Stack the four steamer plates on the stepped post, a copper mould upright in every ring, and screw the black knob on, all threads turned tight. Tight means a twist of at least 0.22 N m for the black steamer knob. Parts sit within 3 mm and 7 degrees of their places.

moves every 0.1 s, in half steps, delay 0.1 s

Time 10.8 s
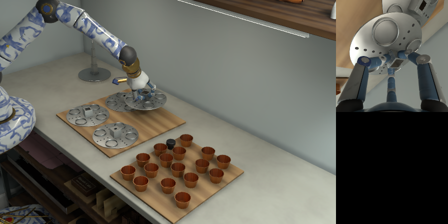C530 R479700637523587543542451577024t500488644i522510645m479510645e393607617

R441450588502466501500
R443452585500466500500i464486476
R441450588500466500500
R442450586500466500500m535486476
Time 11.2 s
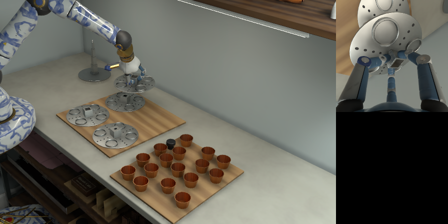C530 R468692653514587547525451584024t500488643i522510645m479510645e385601620

R442450586502466501500
R442450586502466501500e478494523
R444450588502466501500t500519488m536486476
R444452588500466500500
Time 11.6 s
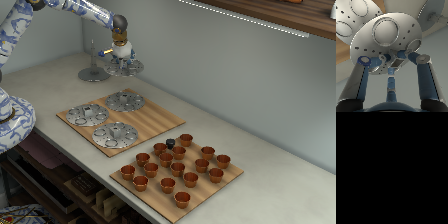C530 R454680673501587548502452587024t500489643i522511645m479510645e379599623

R444452588500466500500
R441454588502466501500
R440460590502466501500t500518489i463486476m537486476
R440470592502466501500
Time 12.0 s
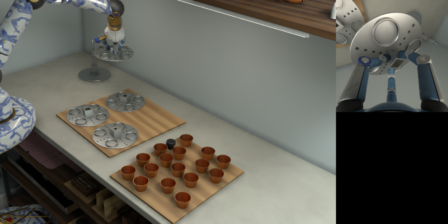C530 R442671691489588547480452586024t500489643i522511645m479510645e376600628

R438480591502466501500
R437488593502466501500
R437494593503468500500i463486475m537486475
R438498596503468500500
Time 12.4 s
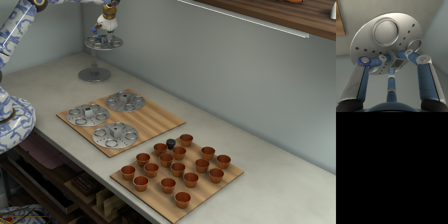C530 R430666708479588543463452579024t500489643i522511645m479510645e377605636

R440498592502468501500
R450502575502474501500
R466510550502484501500t500517490i462486474m538487474
R483510523503492500500
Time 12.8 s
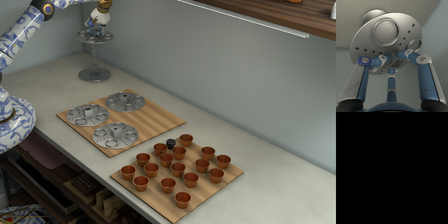C530 R416666729469588537444452568024t500489643i522511645m479511645e379618647

R494504508
Ri462487475m537487475
hold
R501498498
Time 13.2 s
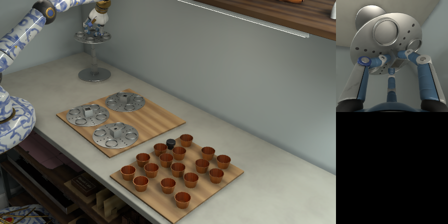C530 R414668732468588536441452565024t500489643i522511645m479511645e379620649

R500508500498500499500
R498526503495498496500t500516491m538487475
R496546505495498496500e488512516
R499558502
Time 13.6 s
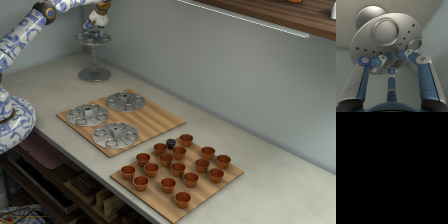C530 R413672733469589534440454565024t500489643i522511645m479511645e379621650

R498560499
R501560498
R500562500
R500562500
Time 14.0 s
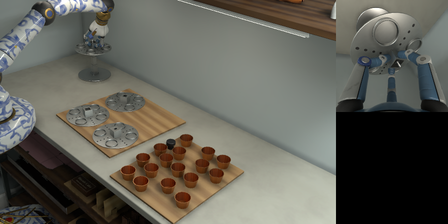C530 R413685733469589534440454566024t500489644i522511645m479511645e378623652

R500560497t500515492i462488475m538488475
R501560498
R501556498
R500546500
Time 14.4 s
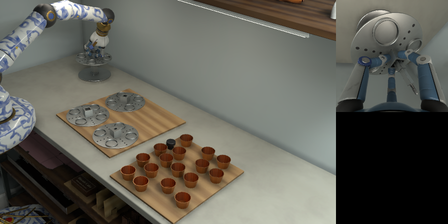C530 R413699733469589534440454566024t500489644i522511645m479511645e378625653

R498528499
hold
R501502498
R501498498
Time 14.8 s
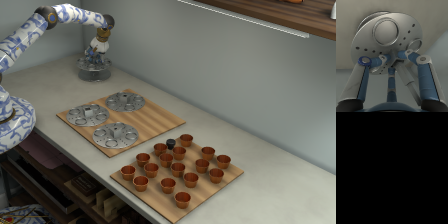C530 R413704733469589534440454566024t500489644i522511645m479511645e379628654

Rt500514492i462489475m538489475
R498498499498500499500
R498502499497500498500
R500506497498500496500
R500508497t500513492m538490476
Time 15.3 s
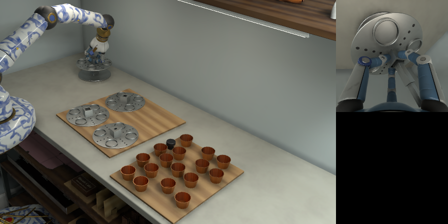C530 R413705733470590533440456566024t500489644i522511645m479511645e379628654

R498506499
R500502500t500513493
Rt500512493i462490475
hold
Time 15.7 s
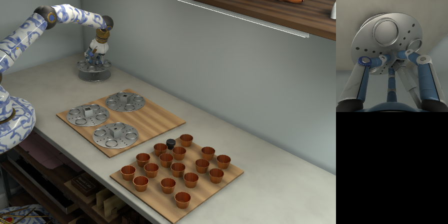C530 R413706733471590533439457566024t500489644i522511645m479511645e378628655

Ri461490475
R500506500
R500520500
R501532498499502502500
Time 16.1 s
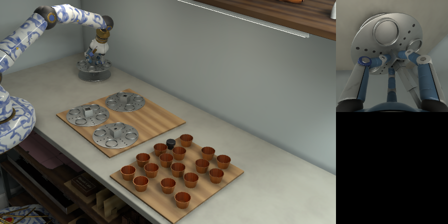C530 R413707733471590533439457566024t500489644i522512645m479511645e378628655

R501536498t500511494
R501530498m538490475
R498520499
R500510500
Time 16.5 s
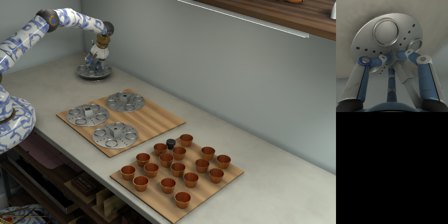C530 R413714733471590532440457567024t500489644i522512645m479511645e380631656

hold
Rm539491475
Rt500510494i461490475
hold
R498500499t500505498i478492490m521492490
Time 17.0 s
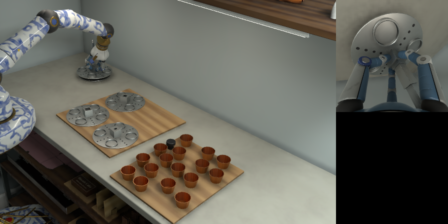C530 R413716733471590532440457567024t500489644i522512646m479512645e380632656

R498498499t500500501i499500500m500499500
Rt500499500i500501500m499500500
R500498500t500499499i501501500m500501500
R500496500t500498499i501501499m500501499
Rt500498500i501501500m499502500
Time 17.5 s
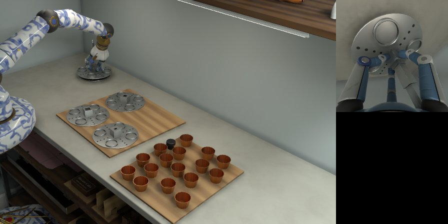C530 R413715733471590532440457567028t500487644i524512646m476512646e380632656

R505488494t500486502i507505500m493506500
R513474485t500479502i512509500m486510500
R522456474500502500500t500480501i511507500m488507500
R528440461t500488501i505504500m494503500e498462479
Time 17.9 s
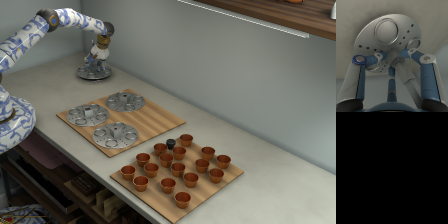C530 R414713731471590532440457567048t500474646i530517646m470517646e380630655

R532446442497508500500i500500501m501499500
R536472417493518500500i498499501
R538494401491524499500t500499500i498499500
R538502394491526499500
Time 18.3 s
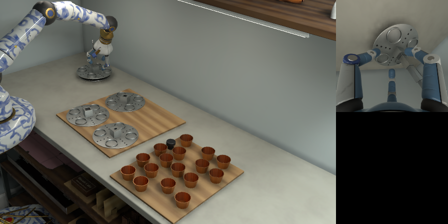C530 R421703719474591533445458572063t500462647i535520647m465520646e379620649

R538502394491526499500
R539502392490526500500
R538502394490526500500e497470470
R539502392488526499500
